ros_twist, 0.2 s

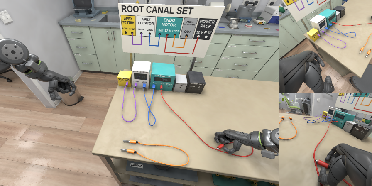R 387 -303 0, -26 35 -90, 81 59 0, 12, tips 14 22 91, 14 57 92, 5 36 62, -8 34 55, -18 33 50. L 405 330 191, -45 -18 -87, -86 35 37, 18, tips 14 -18 91, 14 -61 91, 5 -36 62, -8 -33 55, -18 -33 50. Base. Head 8 46. Camera 132 11 545, 69 10 -72, 14 -99 0

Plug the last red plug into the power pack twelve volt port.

right_twist: {linear: {x: -0.003, y: 0.004, z: -0.007}, angular: {x: 0.00, y: 0.00, z: 0.00}}
right_gripper: {position: 0.011}
right_thumb: {thumb_x: 0.000, thumb_y: 0.000, thumb_z: 0.000}
right_index: {index_x: 0.000, index_y: 0.000, index_z: 0.000}
right_middle: {middle_x: 0.000, middle_y: 0.000, middle_z: 0.000}
right_ring: {ring_x: 0.000, ring_y: 0.000, ring_z: 0.000}
right_little: {little_x: 0.000, little_y: 0.000, little_z: 0.000}
left_twist: {linear: {x: 0.000, y: 0.000, z: 0.000}, angular: {x: 0.00, y: 0.00, z: 0.00}}
left_gripper: {position: 0.018}
left_thumb: {thumb_x: 0.000, thumb_y: 0.000, thumb_z: 0.000}
left_index: {index_x: 0.000, index_y: 0.000, index_z: 0.000}
left_middle: {middle_x: 0.000, middle_y: 0.000, middle_z: 0.000}
left_ring: {ring_x: 0.000, ring_y: 0.000, ring_z: 0.000}
left_little: {little_x: 0.000, little_y: 0.000, little_z: 0.000}
cmd_vel: {linear: {x: 0.000, y: 0.000}, angular: {z: 0.00}}
head: {pan: 0.00, tilt: 0.00}
